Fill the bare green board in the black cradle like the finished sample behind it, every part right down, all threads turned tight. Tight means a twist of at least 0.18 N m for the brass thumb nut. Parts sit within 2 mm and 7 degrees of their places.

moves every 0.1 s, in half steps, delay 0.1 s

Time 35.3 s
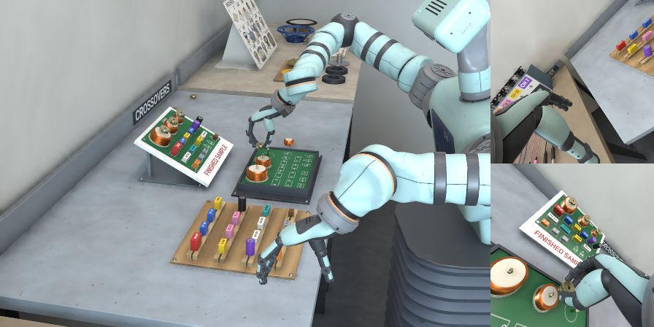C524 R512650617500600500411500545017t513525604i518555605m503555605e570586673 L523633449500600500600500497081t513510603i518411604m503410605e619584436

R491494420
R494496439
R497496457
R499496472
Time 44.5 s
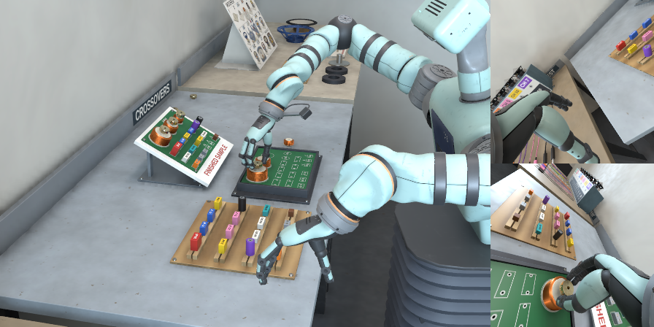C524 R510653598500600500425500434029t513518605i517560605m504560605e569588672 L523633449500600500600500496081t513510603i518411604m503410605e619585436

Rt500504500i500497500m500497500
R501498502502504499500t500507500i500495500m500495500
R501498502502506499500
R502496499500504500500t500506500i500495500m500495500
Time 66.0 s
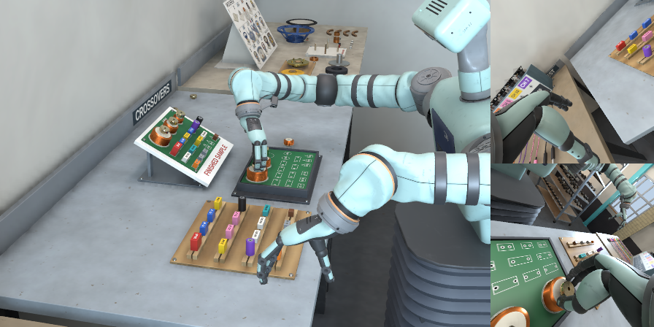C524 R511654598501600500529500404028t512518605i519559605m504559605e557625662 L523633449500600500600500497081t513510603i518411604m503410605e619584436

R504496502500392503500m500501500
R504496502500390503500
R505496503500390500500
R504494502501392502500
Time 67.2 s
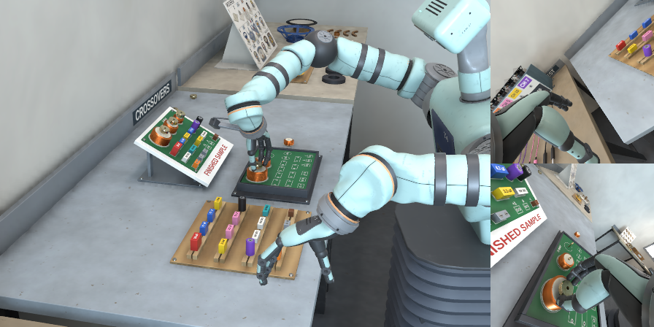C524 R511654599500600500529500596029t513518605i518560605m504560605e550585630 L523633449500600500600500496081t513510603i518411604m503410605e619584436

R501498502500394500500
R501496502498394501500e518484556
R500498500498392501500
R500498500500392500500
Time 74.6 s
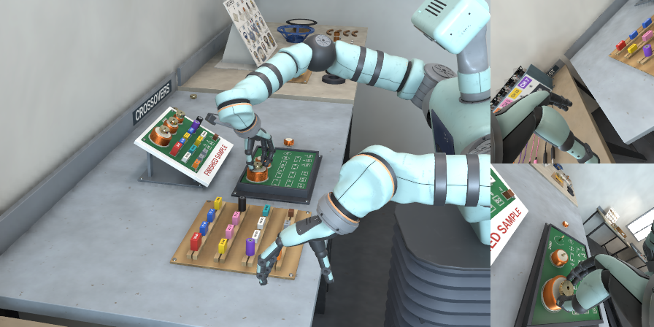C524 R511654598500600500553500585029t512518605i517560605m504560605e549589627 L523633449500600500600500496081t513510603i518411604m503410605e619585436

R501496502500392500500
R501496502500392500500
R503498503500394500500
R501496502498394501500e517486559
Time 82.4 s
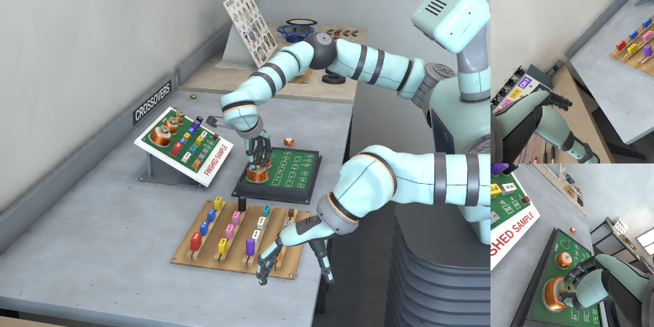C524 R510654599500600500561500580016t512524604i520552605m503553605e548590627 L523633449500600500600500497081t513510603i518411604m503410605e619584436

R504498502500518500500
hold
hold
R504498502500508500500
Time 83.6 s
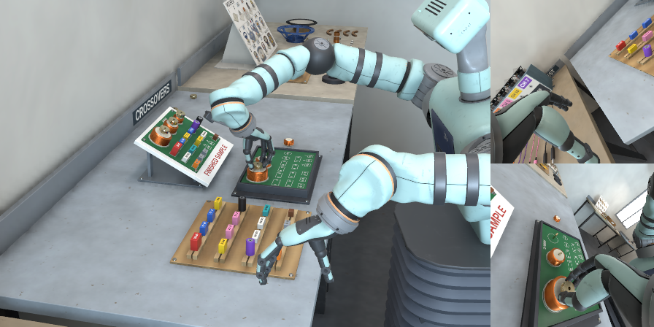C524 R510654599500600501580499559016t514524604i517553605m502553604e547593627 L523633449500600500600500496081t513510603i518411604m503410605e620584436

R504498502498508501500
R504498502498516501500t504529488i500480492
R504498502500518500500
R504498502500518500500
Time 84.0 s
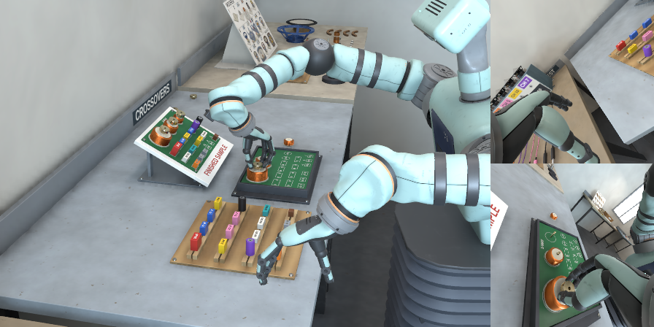C524 R510654599500600500585500553016t514524604i517553605m502553604e547593627 L523633449500600500600500497081t513510603i518411604m503410605e620584436

R504498502500518500500
R504496502500516500500t503529488
R504496502500510500500
hold
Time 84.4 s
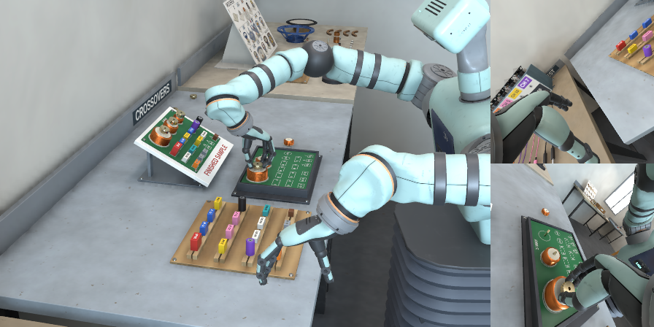C524 R510654599500600501590499543017t512524604i517553605m502553604e547595628 L523633449500600500600500497081t513510603i518411604m503410605e620584436

R506498500
hold
hold
R506498500498508501500
R506498500498516501500
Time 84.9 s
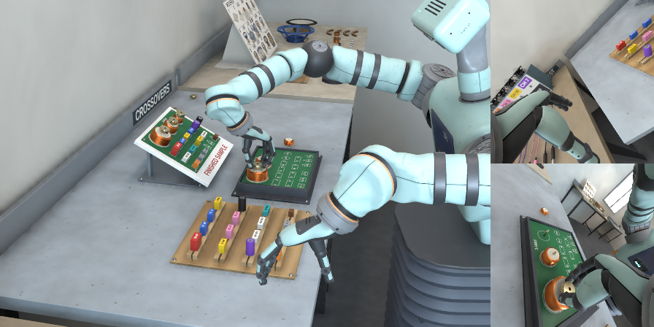C524 R510654599500600501591500542017t512523604i517552605m502553604e547595628 L523633449500600500600500497081t513510603i518411604m503410605e620584436

R506498500499518498500
R506496500500518500500e495518504
R506496498500518500500
R506498498500518500500
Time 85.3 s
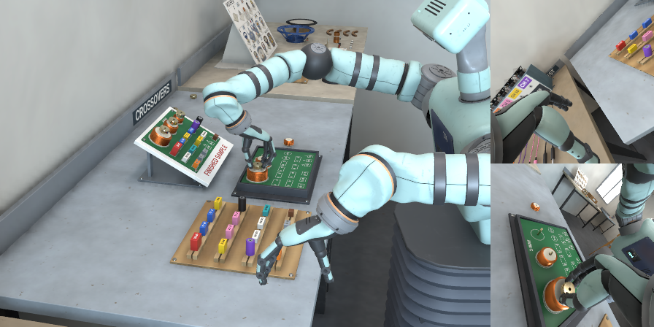C524 R510654599500600500596500528017t510523604i517552605m503553604e547598631 L523633449500600500600500496081t513510603i518411604m503410605e620584436

hold
R506498498500504500500
Rt508530487i499482492
hold
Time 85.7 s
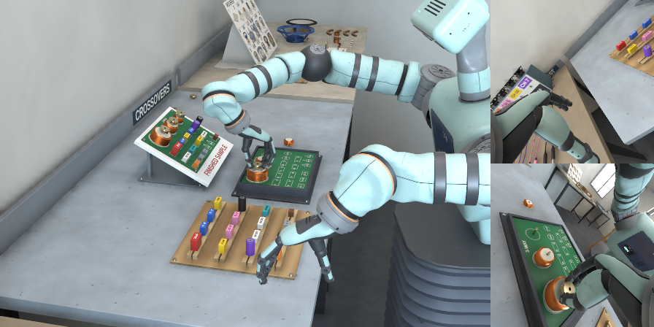C524 R510654599500600501597500523017t510523604i517552605m503553604e547598631 L523633449500600500600500497081t513510603i518411604m503410605e620584436

hold
R504496499498508501500
R504496499498516501500i502482493
R505498496500518500500
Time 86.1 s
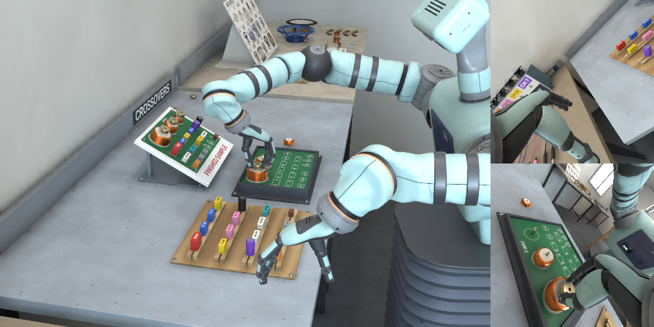C524 R511654599500600500598500519017t511523605i514553605m502553604e547599632 L523633449500600500600500496081t513510603i518411604m503410605e620584436

R505498496499518498500
R504496499499518498500
R504498499500518500500
hold
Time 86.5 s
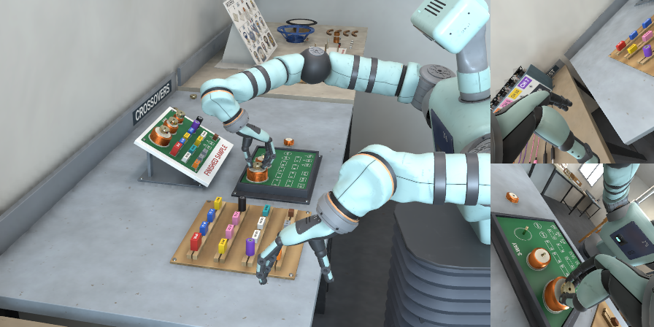C524 R511654599501600500600499505017t510523604i516553605m503553604e547601635 L523633449500600500600500496081t513510603i518411604m503410605e620584436

hold
hold
R505496496498510501500
R503496497498518501500
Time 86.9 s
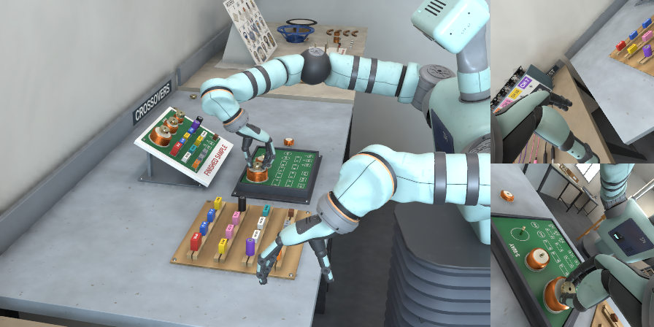C524 R511654599500600500600500503017t510523604i516553605m503553604e547601635 L523633449500600500600500497081t513510603i518411604m503410605e620584436

R504498499500518500500
R505498496500518500500
R505496496500518500500
R503496497500518500500
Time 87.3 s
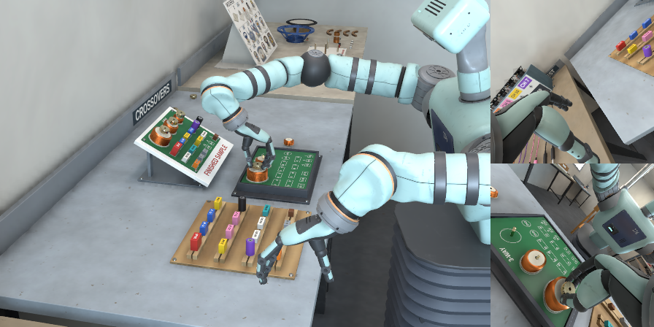C524 R511654599500600500599500488017t509523604i517552605m503553605e547604638 L523633449500600500600500496081t513510603i518411604m503410605e620584436

Rt510530487
hold
R503498497498502501500
hold
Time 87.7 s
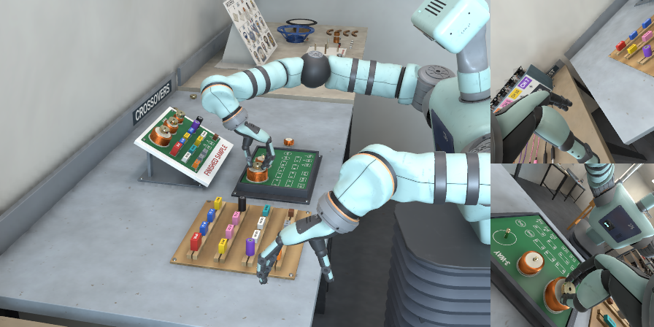C524 R511654599500600500599500483017t508524604i517552605m503554605e547605639 L523633449500600500600500497081t513510603i518411604m503410605e620584436

Rt512530487
R503496497500502500500
R505496496500508500500
R505498496500516500500
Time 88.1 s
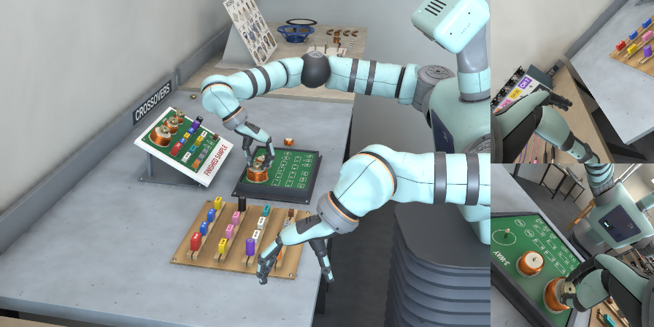C524 R511654599501600500598500481017t510523604i517552605m503553605e547605640 L523633449500600500600500497081t513510603i518411604m503410605e619584436

R503498497498518501500
R503496497498518501500
R503498497500520500500
R503498497500518500500
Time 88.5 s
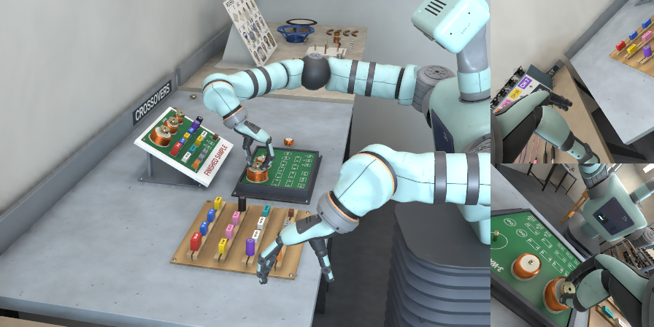C524 R511654599501600500595500468017t510523604i517552605m503553605e548608643 L523633449500600500600500497081t513510603i518411604m503410605e620584436

R503496497500512500500
hold
hold
R502498499498484501500t510523492i500486495m501493498
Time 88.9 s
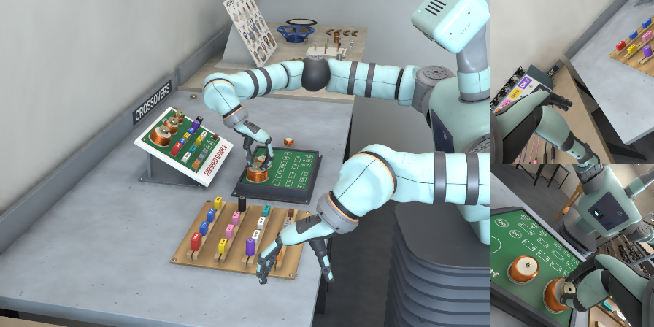C524 R511654599501600500593499464017t509523604i517552605m503554605e548608644 L523633449500600500600500497081t513510603i518411604m503410605e619584436

R503498500498470501500t504508498i500495498m500497499
R503498500501468502500t500499500i500501500m500501500
R504498502501474502500t498499500i499502500
R503498503498484501500t498499500i499502500m500503500
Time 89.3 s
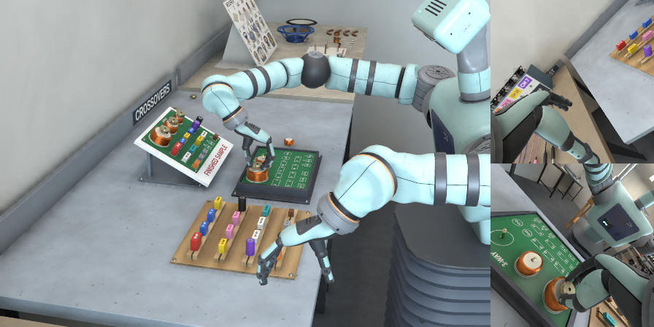C524 R511654599501600500599500483020t511521605i517553605m503554605e547605640 L523633449500600500600500497081t513510603i518411604m503410605e620584436

R503498503498492501500t499499500i500502500m500503500
R504496502500496500500t500495499i500506500m500506500
Rt502490499i501511500m500510500
Ri501509500m501508500
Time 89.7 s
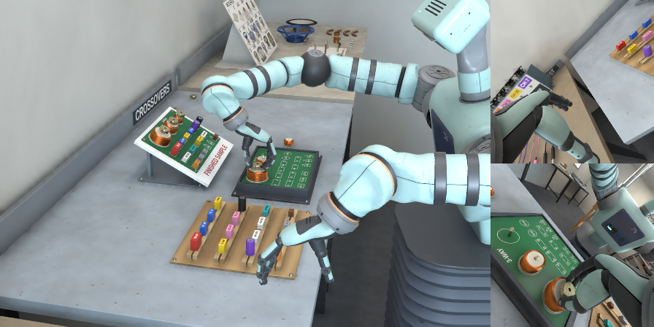C524 R511654599500600500599500489027t510518604i517557605m503558605e547604639 L523633449500600500600500497081t513510603i518411604m503410605e619584436

R503498503t502496500
hold
hold
R508492512t501498500i500503500m500503500
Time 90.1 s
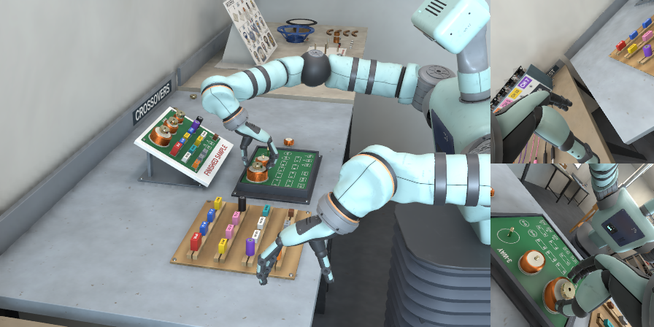C524 R511654599500600500599500489040t512512604i518565605m504565605e547604638 L523633449500600500600500497081t513510603i518411604m503410605e619584436

R512486526t501496500i500506500m500505500
R521486554500498500500
R530492580500494500500
R536496602500486500500i500501500
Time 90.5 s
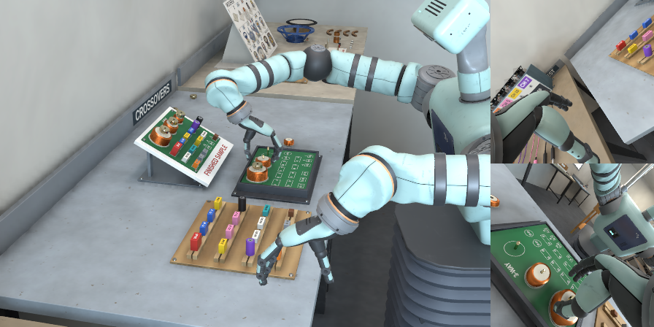C524 R514652607500600500599500490048t512509604i518570605m504569605e549602645 L523633449500600500600500496081t513510603i518411604m503410605e620584436

R541496616500478500500
R543496619500474500500e546476574
R543498619502472499500
R542498620502470499500
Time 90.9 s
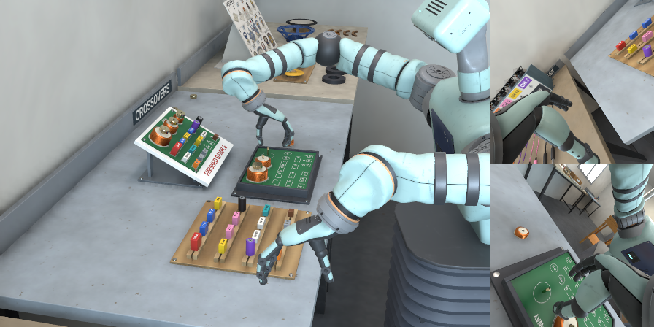C524 R523652635500600500600500509049t513509604i518571605m504570605e562595666 L523633449500600500600500497081t513510603i518411604m503410605e620584436

R543500622502470499500
R541502616502474499500
R537508606502478499500
R529522581500486500500
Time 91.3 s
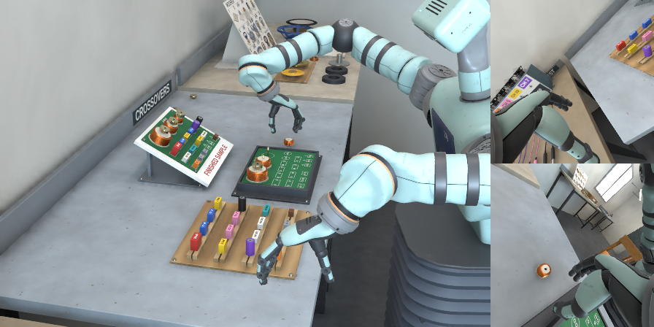C524 R531652657500600500597500526049t513509604i518571605m504570605e571591676 L523633449500600500600500497081t513510603i518411604m503410605e619584436

R518534554500494500500
R510536526
R504528507
R503514500
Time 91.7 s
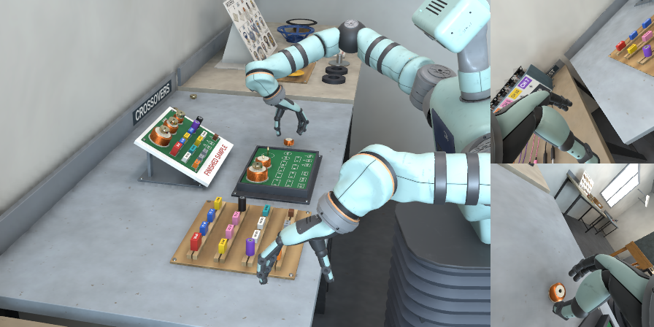C524 R534660667500600499595500530049t513509604i518571605m504570605e577593681 L523633449500600500600500497081t513510603i518411604m503410605e619584436

hold
hold
hold
hold
hold
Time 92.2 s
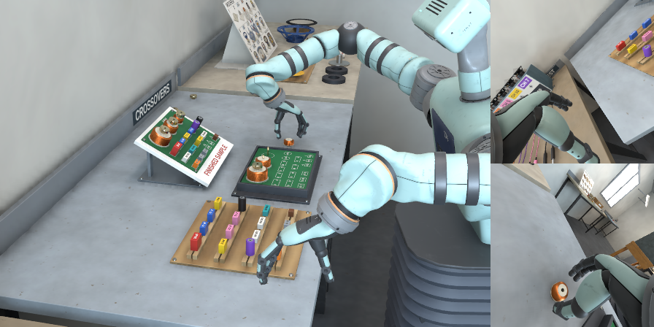C524 R534661667500600500595500530049t513509604i518571605m504570605e577594681 L523633449500600500600500497081t513510603i518411604m503410605e619584436

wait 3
R501506504t500503500i500497500m500498500
R501516504t500506500i500495500m500495500
R503518503i500495500
R501514502500498500500t500505500i500495500m500496500
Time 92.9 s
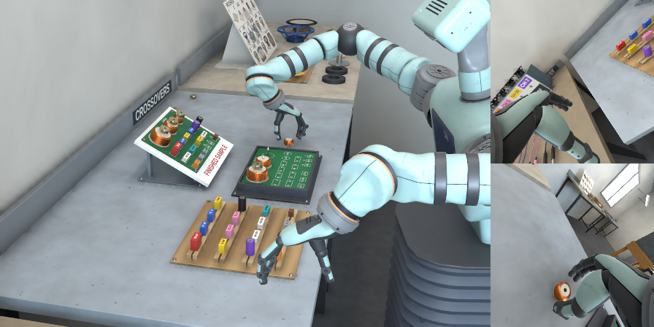C524 R534663667500600500595500530045t513510604i518568605m504568605e576595681 L523633449500600500600500497081t513510603i518411604m503410605e619584436

R503508500t500504500i500495500m500496500
Rt500504500i500495500m500496500
Ri500495500m500496500
Rt500503500i500496500m500496500
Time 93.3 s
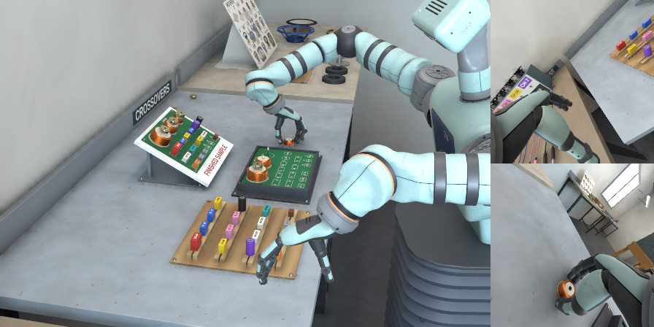C524 R534666667501600500595500531034t513516604i518562605m504563605e576596681 L523633449500600500600500497081t513510603i518411604m503410605e619584436

Rt500503500i500496500m500496500
Rt500503500i500496500m500496500
Rt500501500i500495500m500496500
Ri500499500m500501500
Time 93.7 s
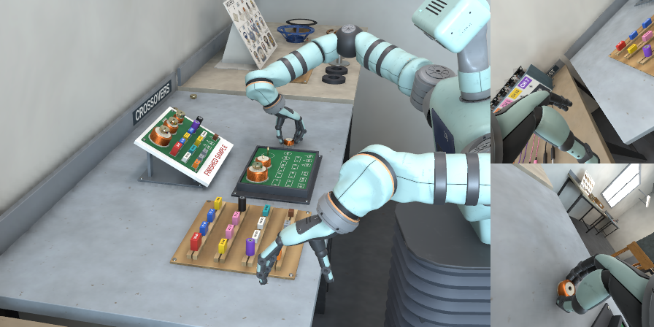C524 R534665667500600500595500531028t513518604i518558605m504559605e576596681 L523633449500600500600500497081t513510603i518411604m503410605e619584436

Rt501509499i500496499m500499500
Rt501518496i500491497m500497499
R501496502t502522494i499487496m500494498
R501482502m500493498
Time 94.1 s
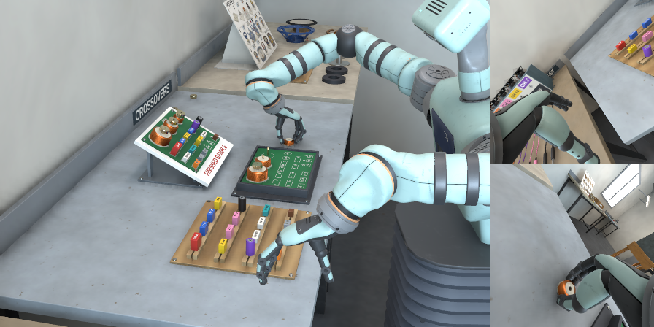C524 R534665667500600500595500531025t513520604i518557605m504559605e576596681 L523633449500600500600500497081t513510603i518411604m503410605e619584436

R502466499t502521494i499485496m500491498
R498448489500494500500
R489436472500484500500
R473446439500466500500
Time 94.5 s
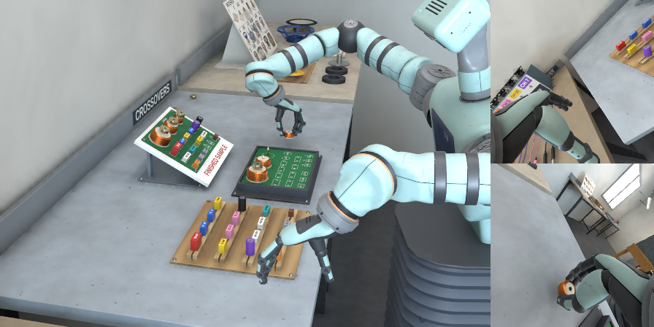C524 R533657666500600500594500534024t513520604i518556605m503558606e577592680 L523633449500600500600500497081t513510603i518411604m503410605e619584436

R458466409500450500500
R454484402500444500500
R458494409500448500500
R465498424500466500500
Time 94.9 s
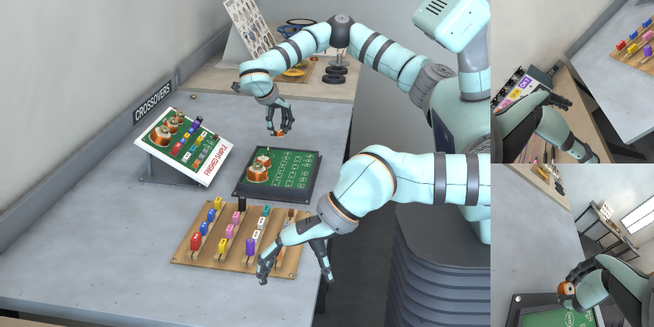C524 R523651645501600500572499569024t513520604i518556605m503557606e564586666 L523633449500600500600500497081t513510603i518411604m503410605e619584436

R473500439498484501500
R483502459
R492506478
R498504491
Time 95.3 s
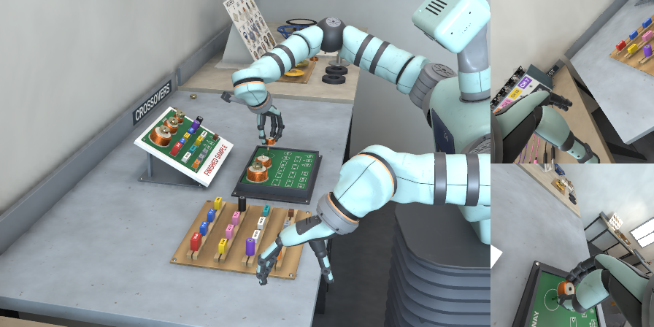C524 R518652635501600500567500574024t513520604i518556605m503557606e559586659 L523633449500600500600500496081t513510603i518411604m503410605e619584436

hold
hold
hold
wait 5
R501498502500500497500
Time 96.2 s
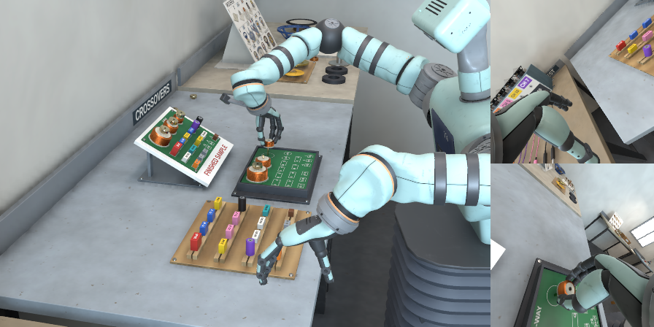C524 R518653634500600500567500574024t513520604i518556605m503557606e558587658 L523633449500600500600500497081t513510603i518411604m503410605e619584436

R501498502499500496500
R501500502
R501506502499500498500
R503514503
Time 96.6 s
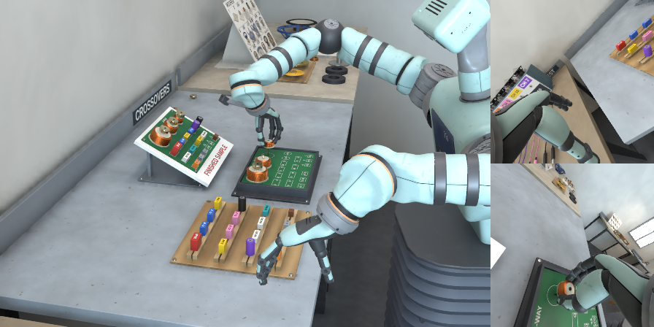C524 R518654634503600499567499574024t513520604i518556605m503557606e558588657 L523633449500600500600500497081t513510603i518411604m503410605e619584436

R503518503
R501518502
R503518500
R504514502
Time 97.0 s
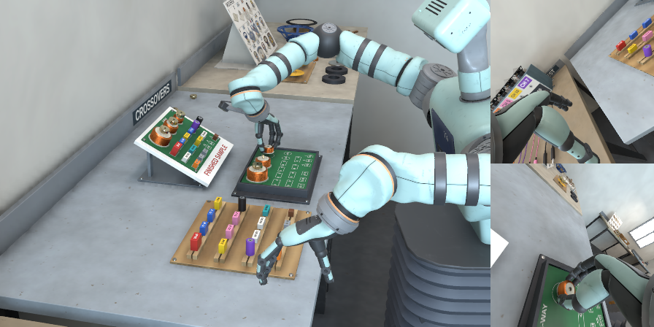C524 R518658634503600499567499574024t513520604i518556605m503557606e557590657 L523633449500600500600500497081t513510603i518411604m503410605e619584436

R503510503
hold
hold
hold
hold
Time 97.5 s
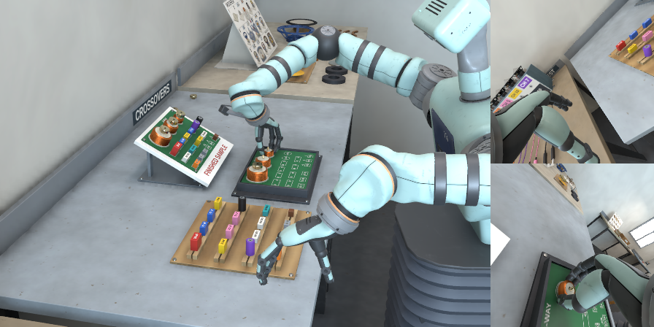C524 R518660634503600499567499574024t513520604i518556605m503557606e557592657 L523633449500600500600500497081t513510603i518411604m503410605e619584436

hold
Rt500511497i500493498m500496498
Rt500499500i500499500m500499500
R501496502i500501500m500501500
Rt500499500i500502500m500502500
Rt500499500i500503500m500503500
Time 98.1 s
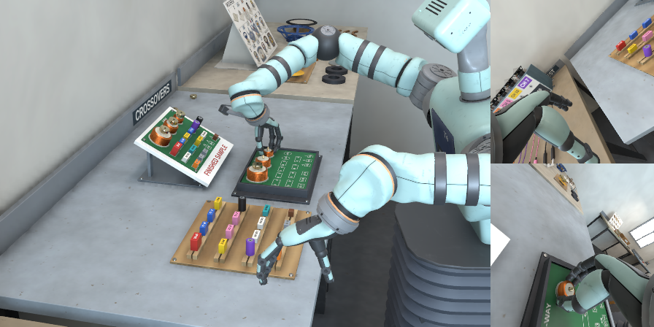C524 R518660634503600499567499574028t513517605i518557606m503558606e557592657 L523633449500600500600500497081t513510603i518411604m503410605e619584436

R504496502t500498500i500503500m500503500
R504484502t500493500i500508500m500507500e500500500
R501470502t500494500
R503448500501500502500t500497500
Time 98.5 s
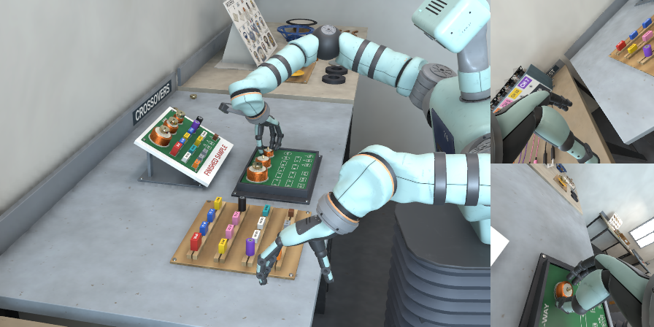C524 R518657634503600499567499574039t513513605i518564606m503565606e557590657 L523633449500600500600500497081t513510603i518411604m503410605e619584436

R504430502501500504500
R503426500
R503434500501500502500
R501452502
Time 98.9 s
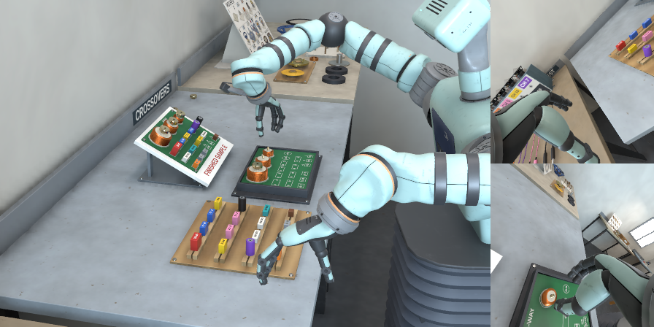C524 R518644634501600500567500574041t513512605i518566606m503566606e560583657 L523633449500600500600500497081t513510603i518411604m503410605e619584436

R503468503
R503482503
hold
hold
